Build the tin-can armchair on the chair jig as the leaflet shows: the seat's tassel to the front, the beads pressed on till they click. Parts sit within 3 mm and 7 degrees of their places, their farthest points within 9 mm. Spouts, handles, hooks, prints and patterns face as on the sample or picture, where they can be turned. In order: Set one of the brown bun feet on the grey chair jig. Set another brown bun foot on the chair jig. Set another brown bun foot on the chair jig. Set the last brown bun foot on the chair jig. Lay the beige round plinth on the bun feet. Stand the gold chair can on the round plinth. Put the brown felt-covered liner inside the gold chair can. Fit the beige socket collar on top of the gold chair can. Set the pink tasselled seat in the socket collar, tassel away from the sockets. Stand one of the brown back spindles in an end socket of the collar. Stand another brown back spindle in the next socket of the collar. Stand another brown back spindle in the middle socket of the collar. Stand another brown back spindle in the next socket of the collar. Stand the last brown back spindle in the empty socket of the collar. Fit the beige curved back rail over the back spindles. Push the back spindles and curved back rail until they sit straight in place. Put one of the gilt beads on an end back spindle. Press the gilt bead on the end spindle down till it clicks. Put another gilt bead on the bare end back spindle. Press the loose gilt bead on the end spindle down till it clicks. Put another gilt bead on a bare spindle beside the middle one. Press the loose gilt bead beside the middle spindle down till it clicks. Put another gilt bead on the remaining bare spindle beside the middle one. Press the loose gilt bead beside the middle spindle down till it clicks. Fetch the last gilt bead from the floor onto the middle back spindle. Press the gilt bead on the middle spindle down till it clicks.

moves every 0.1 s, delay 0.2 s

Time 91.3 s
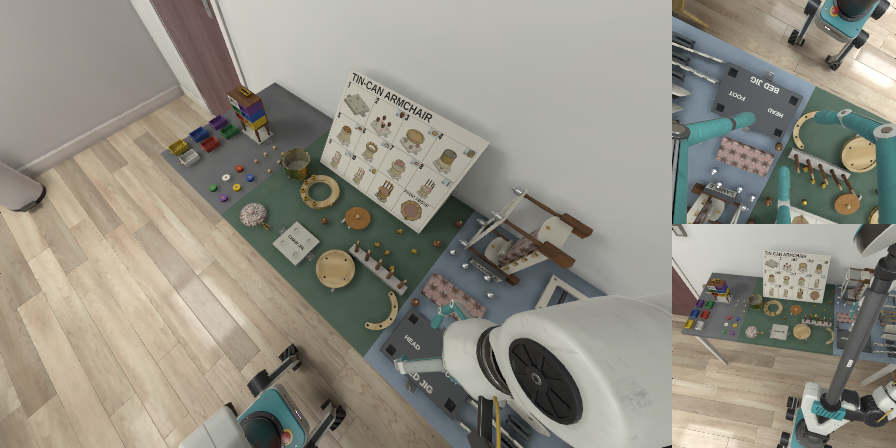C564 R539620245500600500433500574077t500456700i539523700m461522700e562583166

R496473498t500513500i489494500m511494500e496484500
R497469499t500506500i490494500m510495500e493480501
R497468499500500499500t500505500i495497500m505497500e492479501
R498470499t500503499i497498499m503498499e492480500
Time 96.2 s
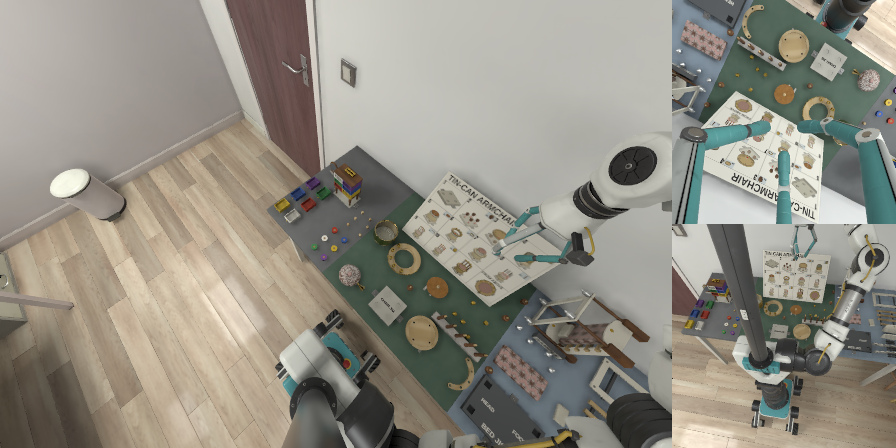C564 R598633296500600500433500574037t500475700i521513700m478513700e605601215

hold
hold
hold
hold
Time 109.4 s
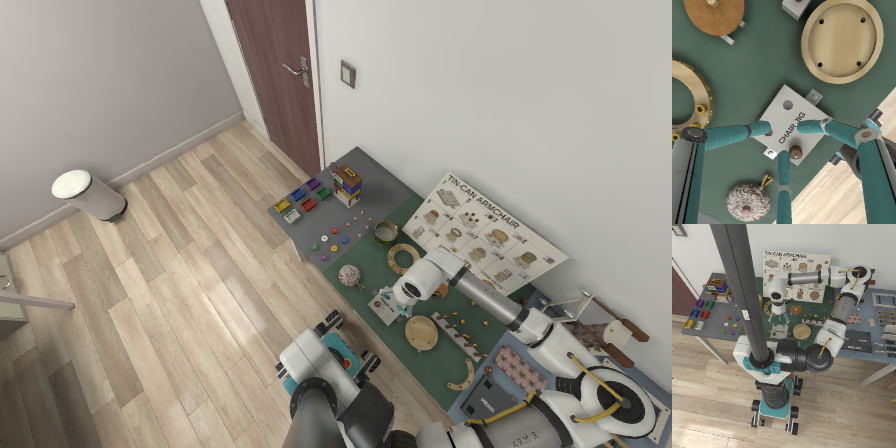C564 R554724284499600500431500427036t500475699i521512700m479512700e616634226

R563498502500508499500
R562498501500508499500
R562497499500507499500
R562497497500507499500
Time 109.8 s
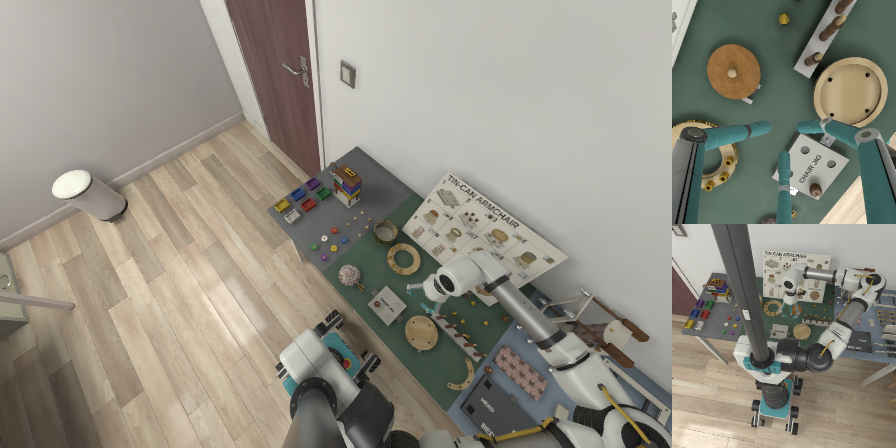C564 R576723286499600500425499434036t500475699i521512700m479512700e621637212

R562497495500508499500e504504470
R562498493500508499500e503504473
R562497491500508499500e502504476
R562497490500508499500e501503478
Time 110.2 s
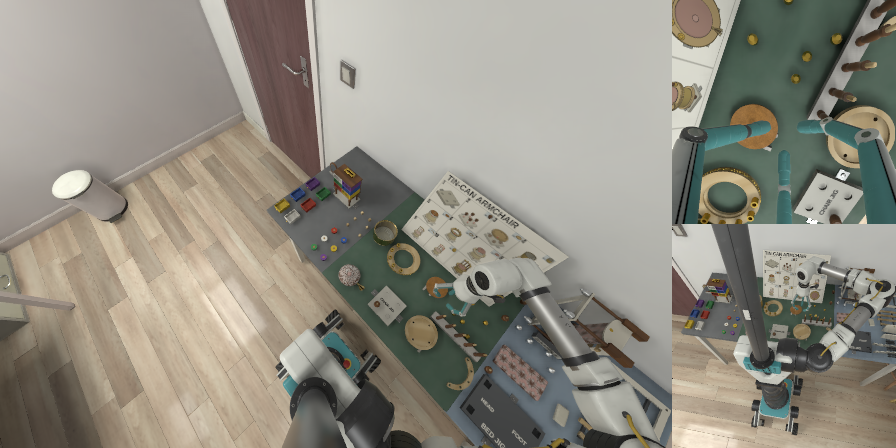C564 R598723285499600500419499442036t500475699i521512700m479512700e622639201

R562496488500508499500e501505480
R561497486500508499500e501506483
R560498483500508499500e501506485
R560497482500507499500
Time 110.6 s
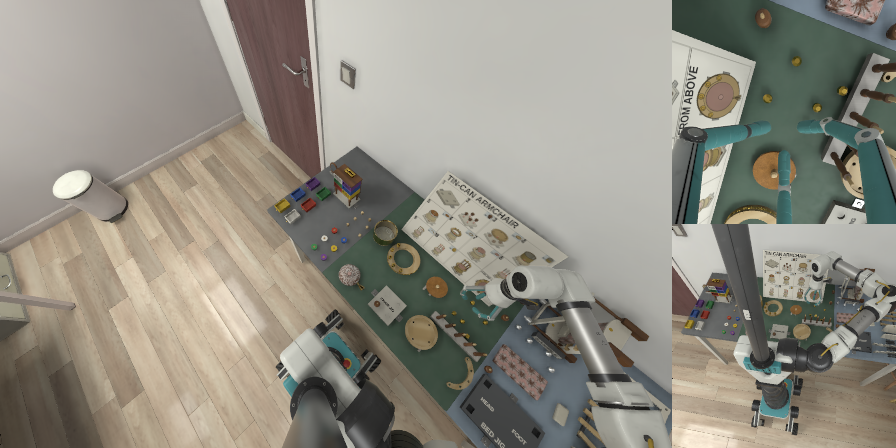C564 R621722281499600500414500450036t500475699i521512700m479512700e623640193

R559498480500507499500
R556502480500507499500
R547513483500507499500
R536522487500506499500
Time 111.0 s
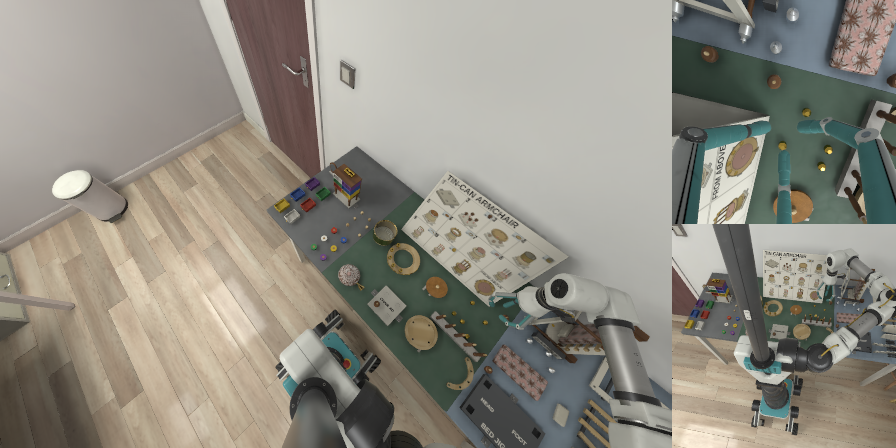C564 R642722275499600500409499458036t500475699i521512700m479512700e623642188

R521524492500505499500
R510519496
R502510499500502499500
R499504500
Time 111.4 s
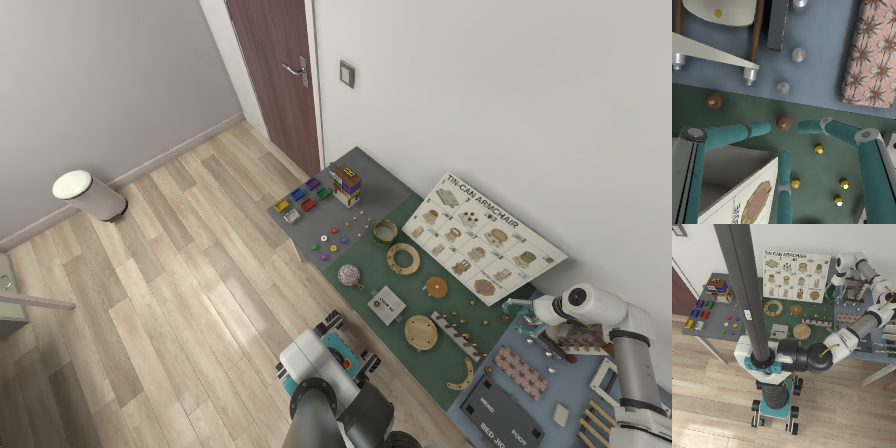C564 R654729270499600500407499464036t500475699i521512700m479512700e623646187

hold
hold
hold
hold
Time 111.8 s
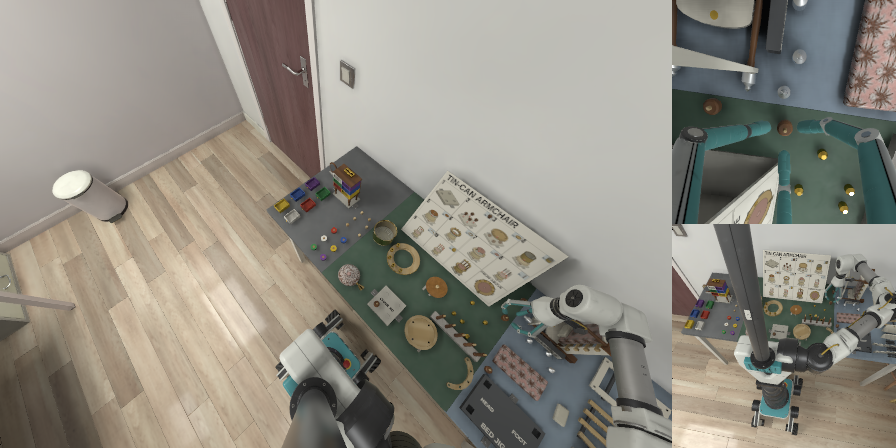C564 R654731270500600500406500465036t500475699i521512700m479512700e623647187

hold
R498498500
R498497501
hold
R498498500
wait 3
R498504500
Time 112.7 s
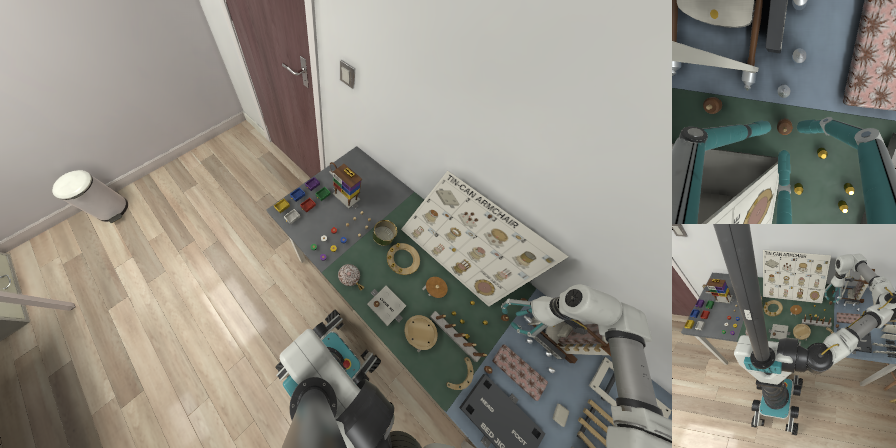C564 R654731270500600500406500465036t500475699i521512700m479512700e623647187

R498511500
R498517500
R498520500
R498517500
R498513500
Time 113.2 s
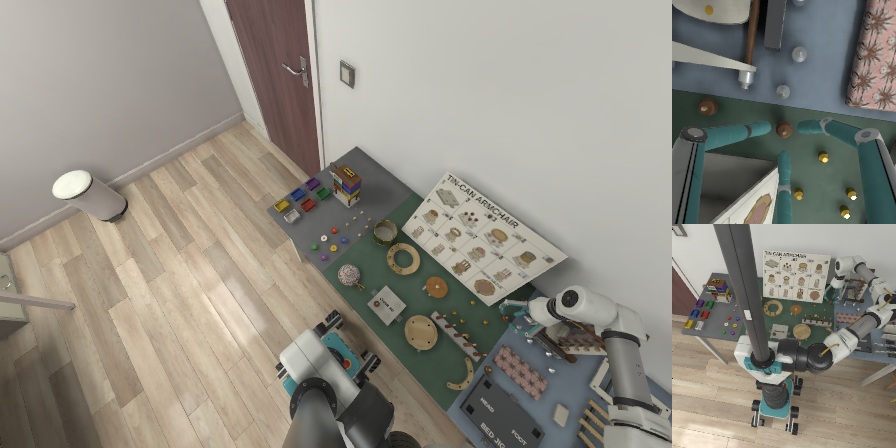C564 R654734270500600500406500465036t500475699i521512700m479512700e623648187

R498506500
R498502500
R498500500
Rt500503500i497498500m503498500
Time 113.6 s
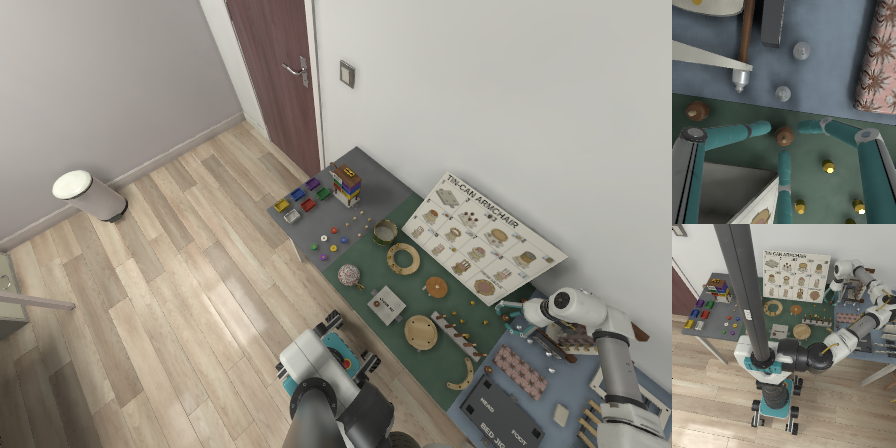C564 R654740270500600500406500465036t500475699i521512700m479512700e623651187

Rt500508500i492495500m507495500
Rt500510500i495497500m504497500
Rt500505500i495497500m505497500
Ri498499499m502499499
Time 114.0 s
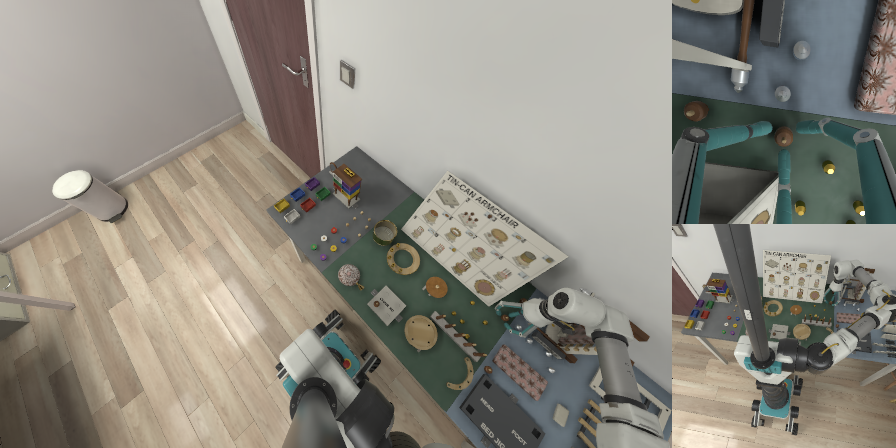C564 R654740270500600500406500465030t500478699i518511700m482511700e623651187

Rt500504498i492495497m508496497
Rt500509497i487493495m513493495
Rt500511496i485492495m515492495
Rt500509497
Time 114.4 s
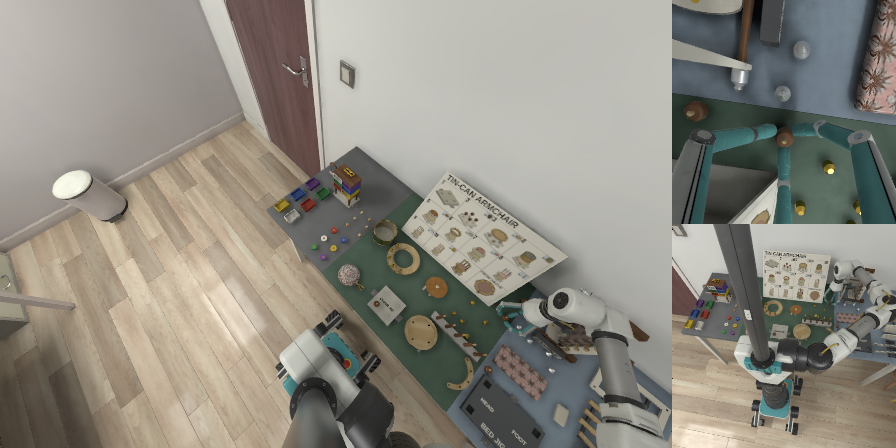C564 R654740270500600500406500465020t500484699i514508699m485508699e623651187

hold
hold
R499491500
R498482501e499491499
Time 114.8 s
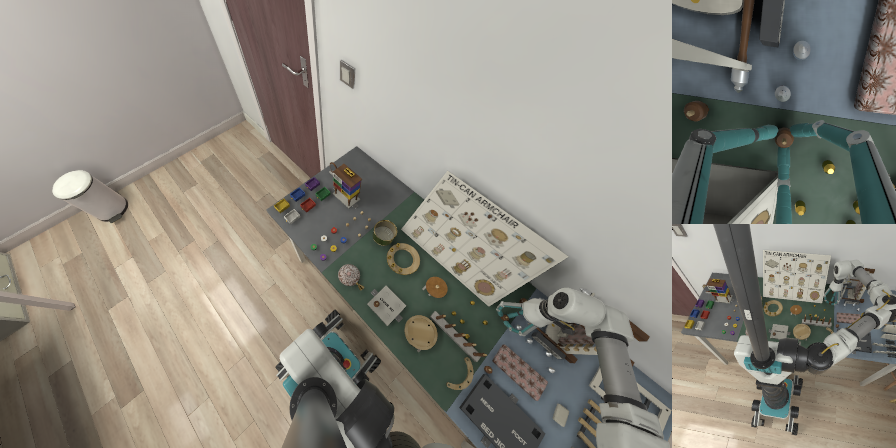C564 R654740270500600500406500465017t500485698i513507699m486508699e623651187

R491469504
R481461510500499500500
R467467518500496500500
R455478525500493500500
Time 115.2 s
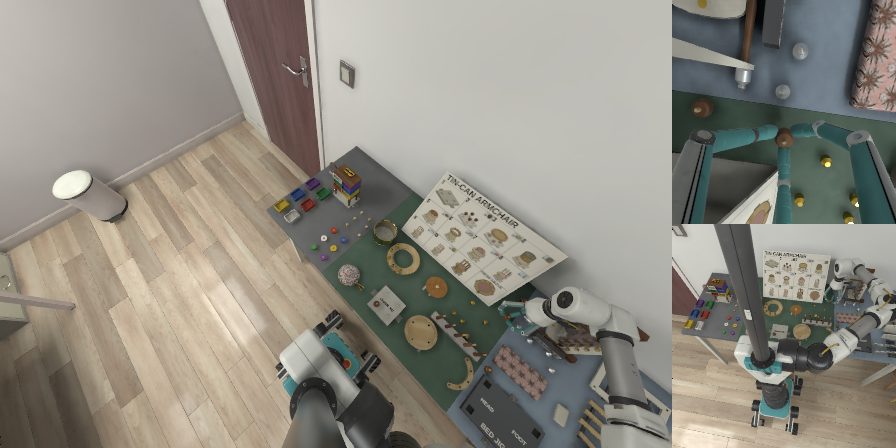C564 R653735270500600500406500466017t500485698i513507699m486508699e623648187

R446489528500491500500
R442495528500491500500
R440497525500491500500e499494520
R439499522500491500500
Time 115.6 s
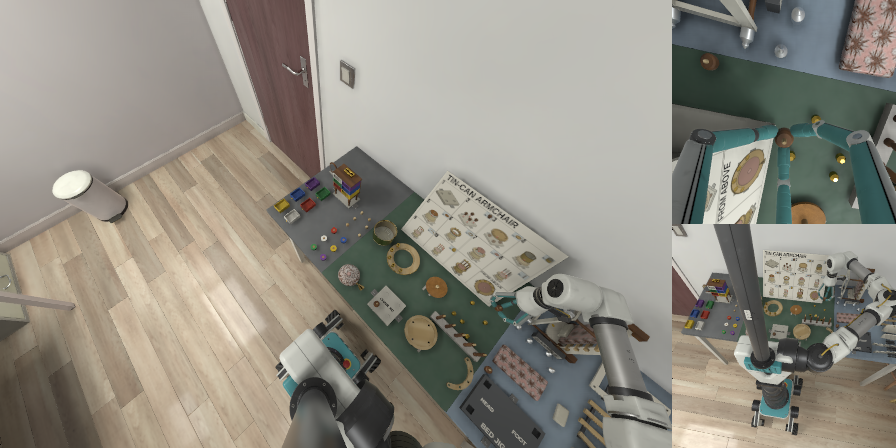C564 R640727278500600500409500459017t500485698i513507699m486508699e623644191

R437498518500490501500
R436499514500490501500
R436499509500491501500
R435499505500491500500
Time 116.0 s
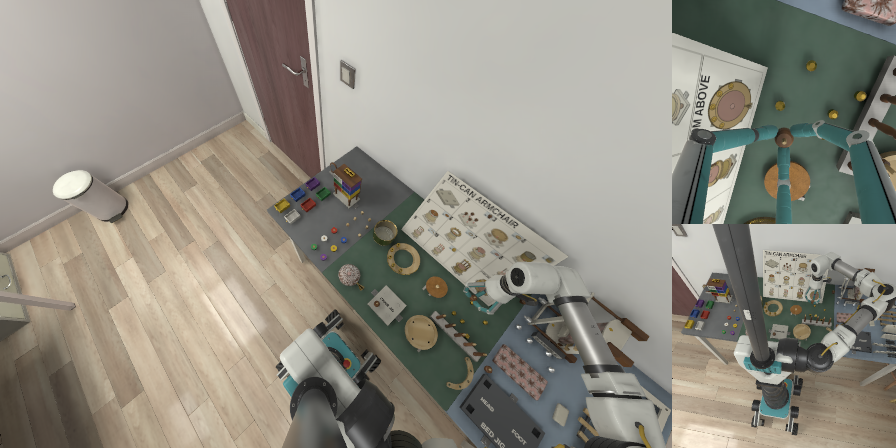C564 R619727287501600500414501449017t500485698i513507699m486508699e623642198

R434498501500491500500
R435498497500491500500e497495517
R435498492500490501500e497494515
R436499488499490501500
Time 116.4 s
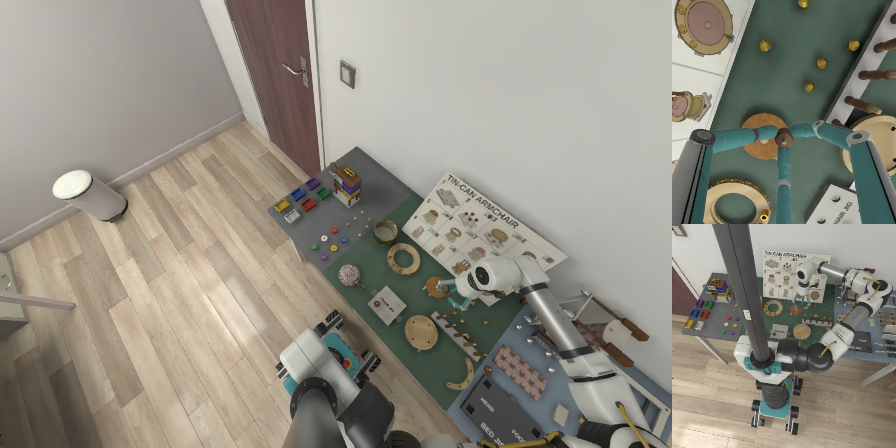C564 R597727289501600500420501440017t500485698i513507699m486508699e622641205

R437499483499491501500
R438499480500491500500
R440499476500491500500t500508498i485494495
R442499474500491500500e495494517
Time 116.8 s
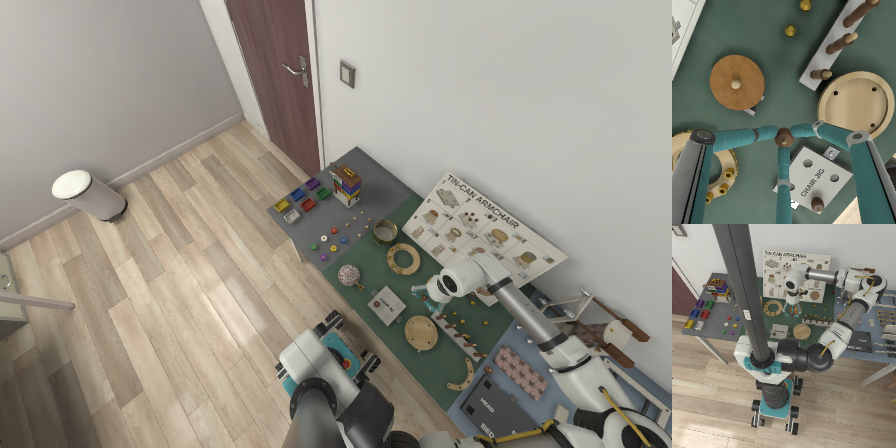C564 R574726285500600500428500431017t500485698i513507699m486508699e620638211

R447502474499492501500e494496519
R453505477499493501500e494499520
R467508483e496504515
R480509490e498505509
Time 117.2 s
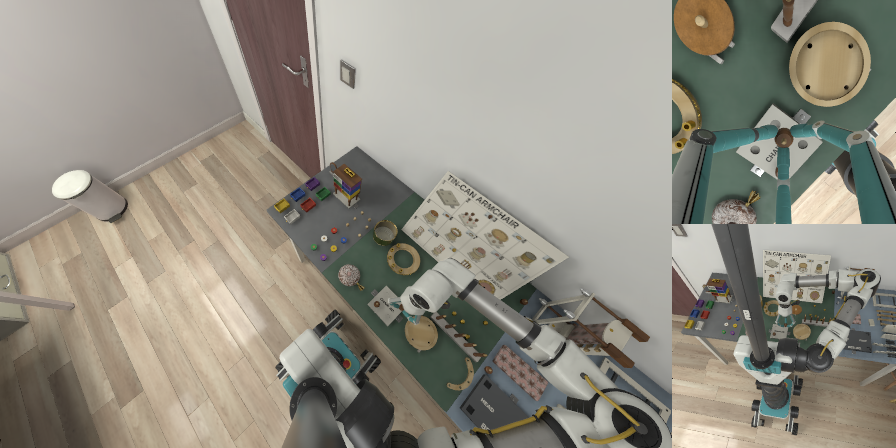C564 R555726277501600500436501423017t500485699i513508699m486507699e618635219

R490507495
hold
hold
hold
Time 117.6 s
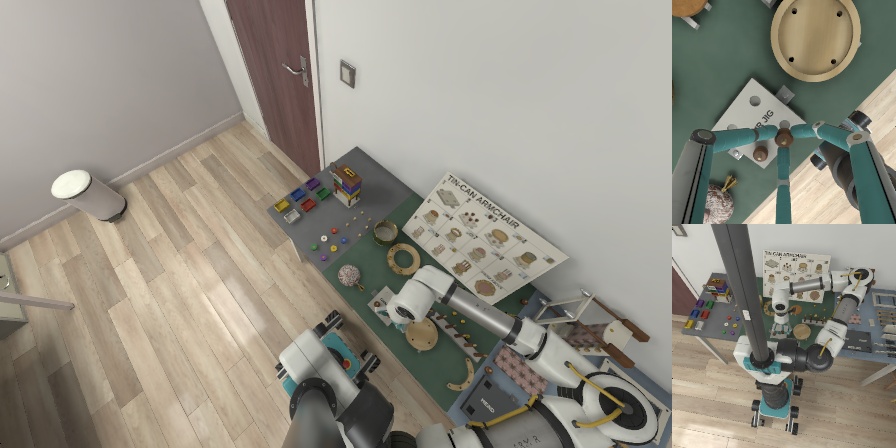C564 R546729272500600500439500421017t500485699i513508699m486507699e617636224

hold
Ri486492495m515493495
hold
R499500500
hold
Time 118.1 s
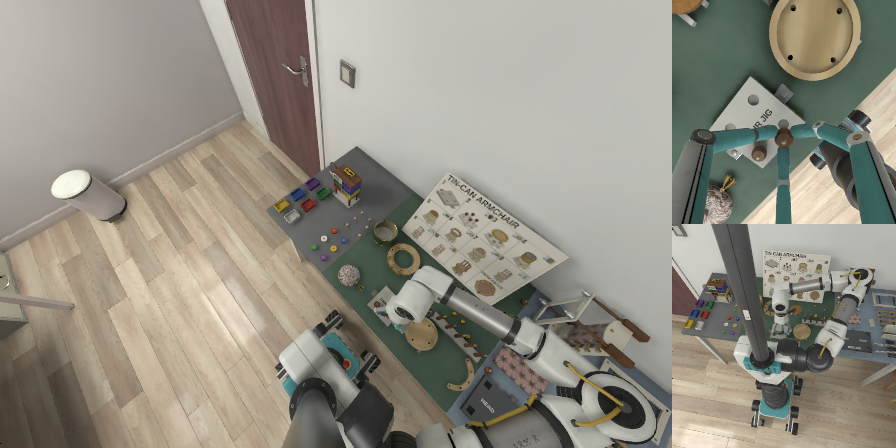C564 R545729271500600500439500421017t500485699i513508699m486507699e617636224

hold
hold
R499506500
R500512500
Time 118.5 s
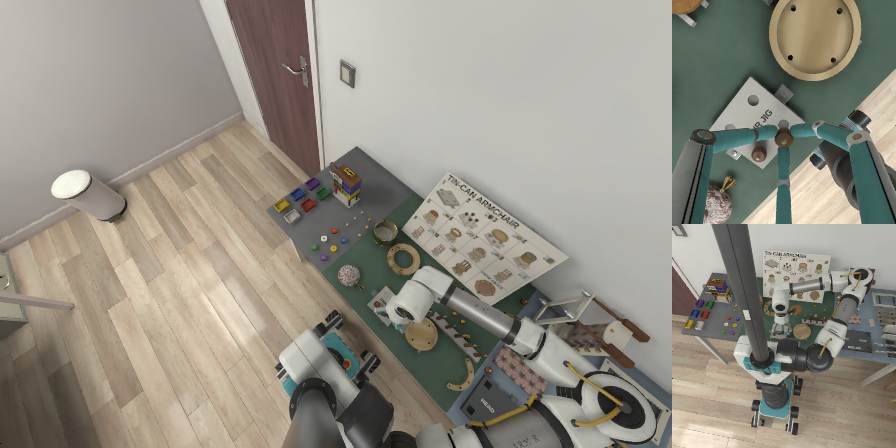C564 R545729271500600500439500421017t500485699i513507699m486507699e617636224

R500515500
R499514501
R498511500
R498508500
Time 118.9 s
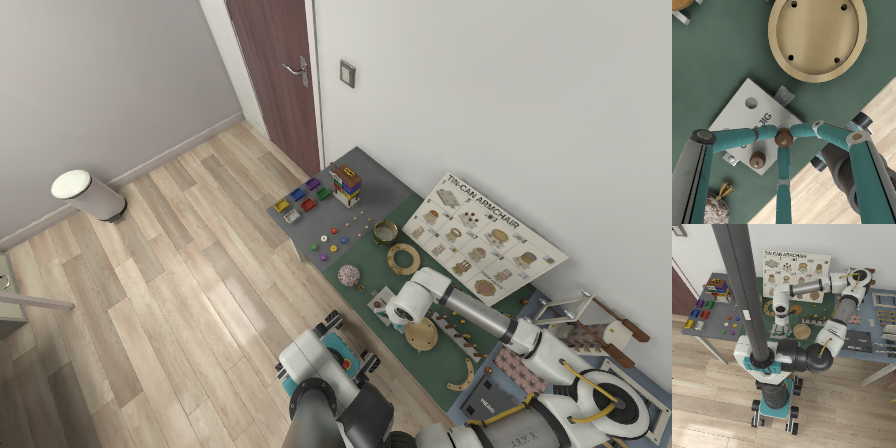C564 R546733271500600499439499421017t500485699i513507699m486507699e617638224

R499505500
R499504500
R499503500
R499503500
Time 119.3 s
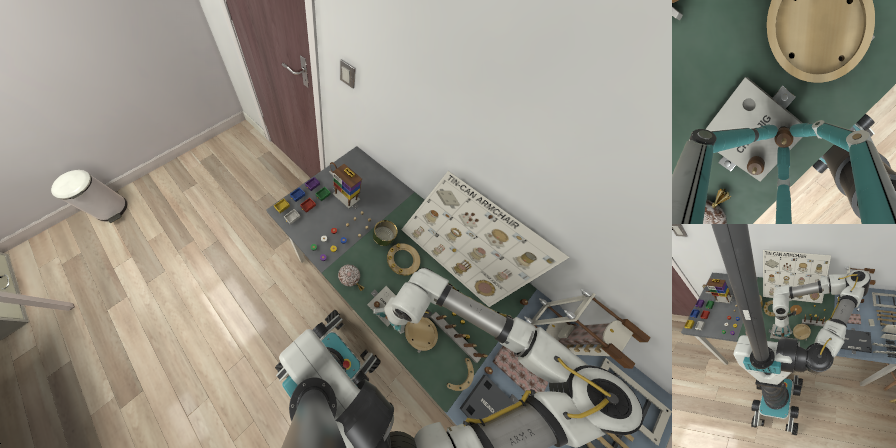C564 R546737271500600500439500421017t500485699i513507699m486507699e617641225

hold
hold
hold
R499500500
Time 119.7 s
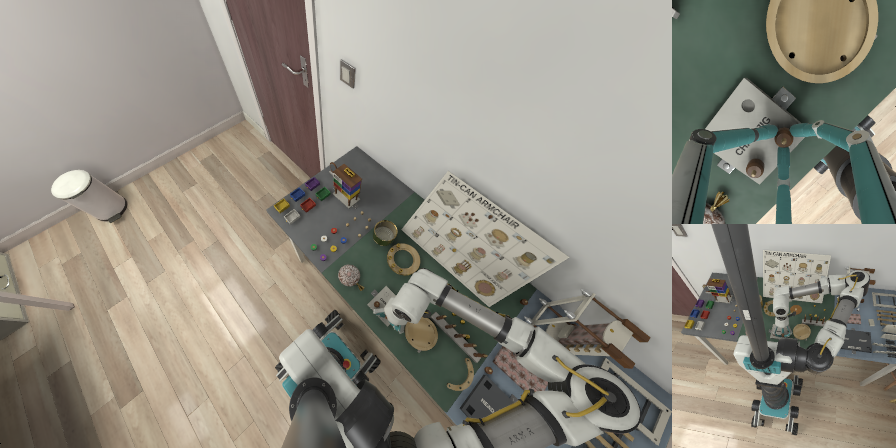C564 R546738271500600500439500421017t500485699i513507699m486507699e617641226

R499501500t500506498i489495496m511494496
Rt500502500i496498499m504498499
Rt500499500i501500500m499500500
Rt500499500i501501500m499501500
Rt500498500i502501500m498501500
R498500500t500498500i502501500m498501500
Rt500494500i505503500m496503500
hold
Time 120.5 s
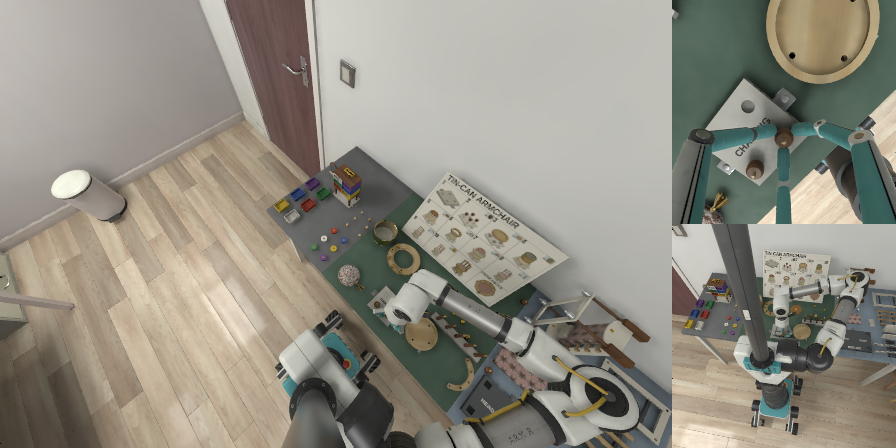C564 R546738271500600500439500421023t500482699i516508699m484509699e617642226

Rt500496500i504503500m497502500
hold
hold
hold
R499492500t500499500
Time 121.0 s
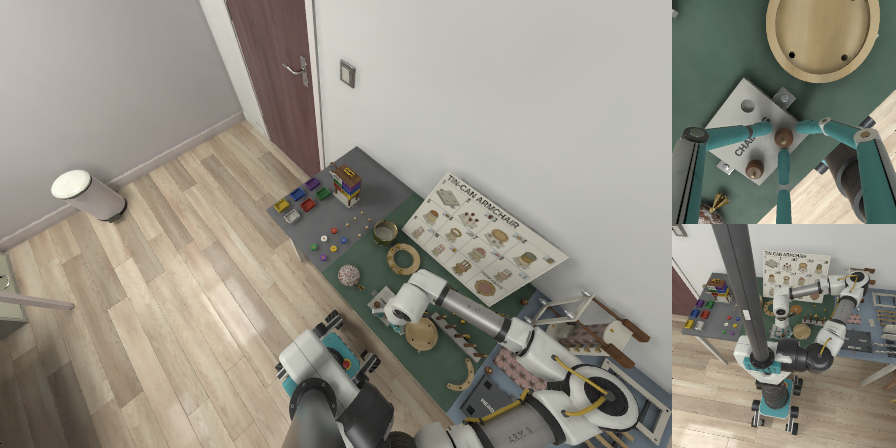C564 R546738271500600500439500421034t500477699i521512699m480511699e617642226

R500484499t500498500i501500500m499501500
R508475491500498499500
R518472481500496499500e508484461
R529475470499495499500e511486444
R537481462498495498500
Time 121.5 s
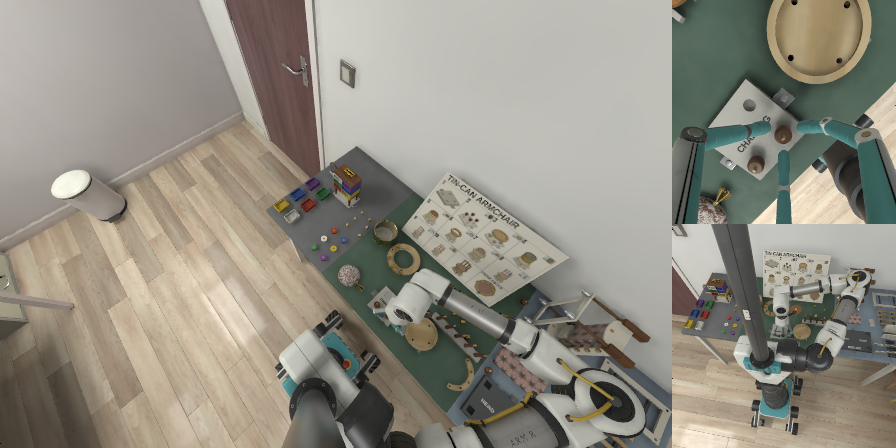C564 R547734270500600500439500421036t500475699i521512699m479512699e618639223

R543486459498495498500
R545487459498494498500
R547488462498494498500
R549488464497494498500e495507422
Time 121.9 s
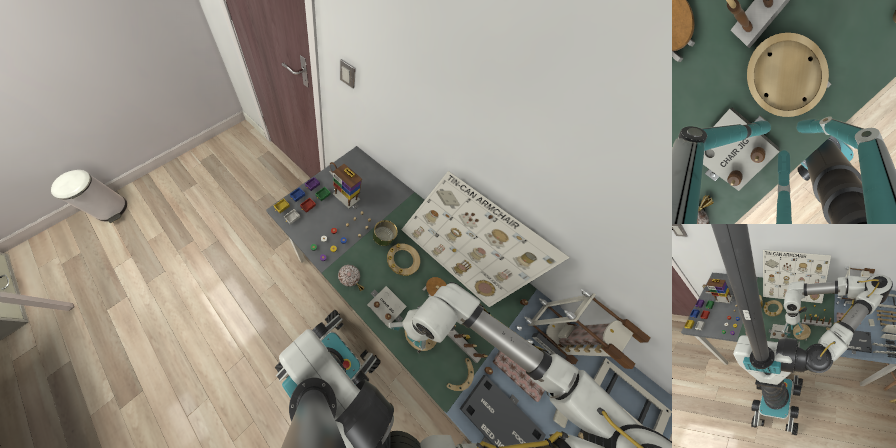C564 R559727259502600499444500417036t500475699i522512699m479512699e622636201

R551488467497494498500e490508426
R552487470497494498500e487509432
R553488472497494498500e485512439
R555488475497494498500e484511447
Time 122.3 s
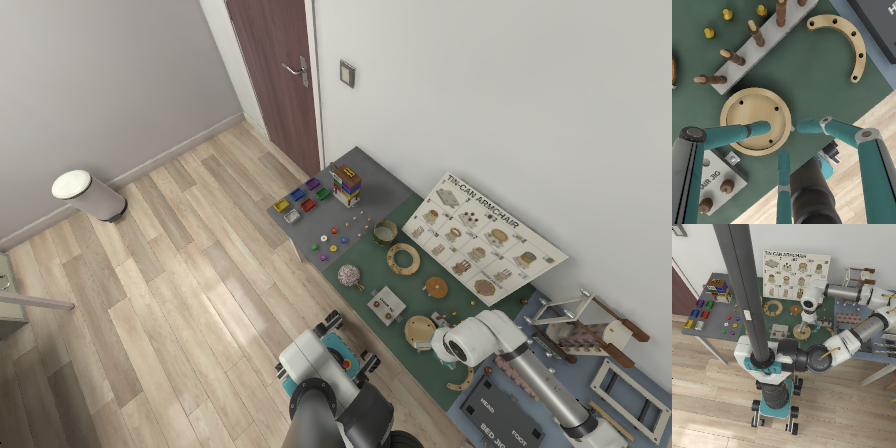C564 R577723246504600497450499413036t500475699i522512699m479512699e620638174

R556488478497494498500
R557487481498494498500
R558487483498494498500
R558490486498494498500
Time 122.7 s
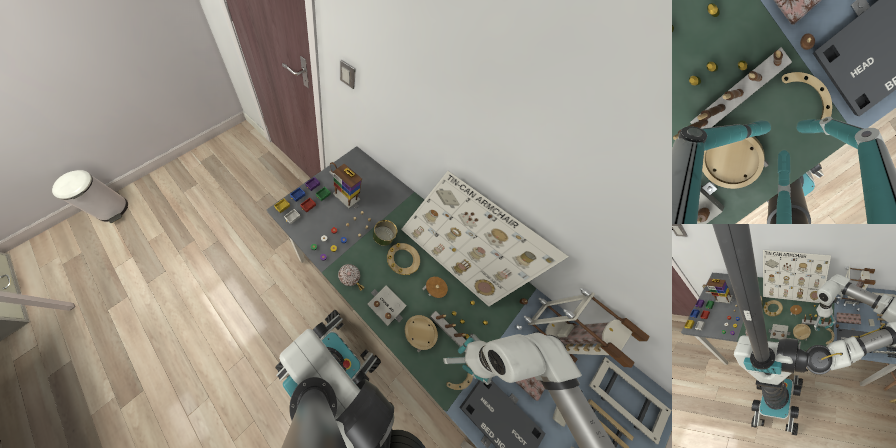C564 R596719237505600494457497410036t500475699i522512699m479512699e615642156

R554501488497495498500
R547514491497495498500
R533529494498495498500
R520536497498495498500e501507499
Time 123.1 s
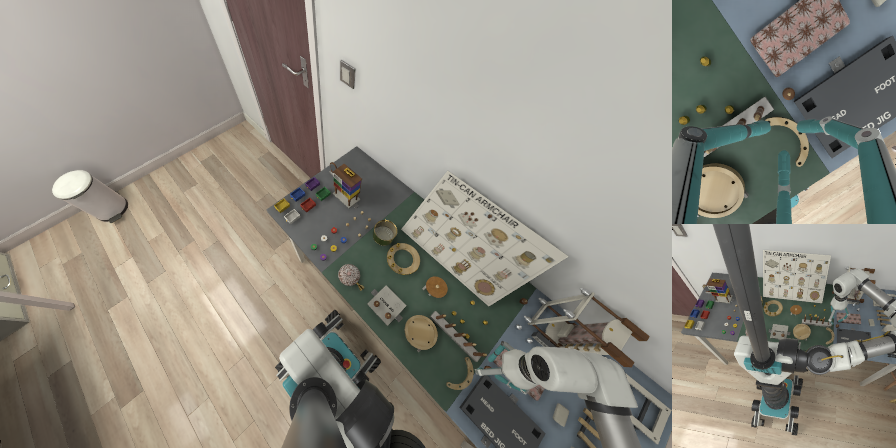C564 R619717231507599492464495407036t500475699i522512699m479512699e612646148

R508533499
R502523500499497499500
R499512500
hold
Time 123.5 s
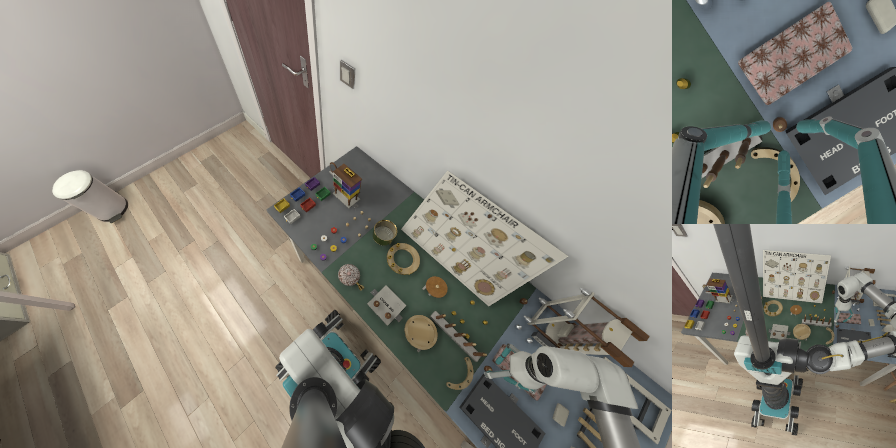C564 R627728230509599490468493406036t500475699i522512699m479512699e612647149

hold
R498499501
hold
R498500501
R498504500
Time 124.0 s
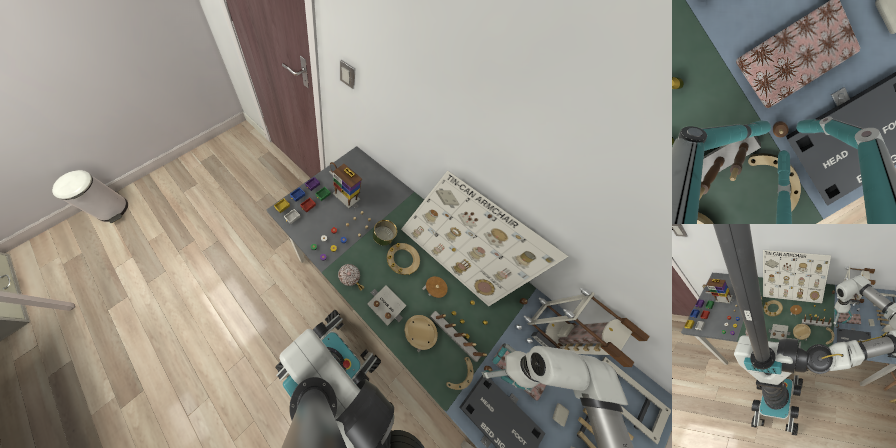C564 R627731230509599490469493405036t500475699i522512699m479512699e612648149

R497510500
R497516500
R498520500
R498518500
